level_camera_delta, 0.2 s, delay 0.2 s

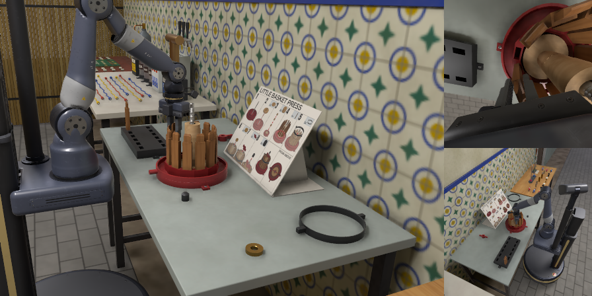R -159 452 1436, 0 100 -1, 80 -1 -60, 24. Base. Camera 587, 1 33 94, 100 -3 0

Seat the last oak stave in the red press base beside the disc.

R504499507500500500508 B500500500
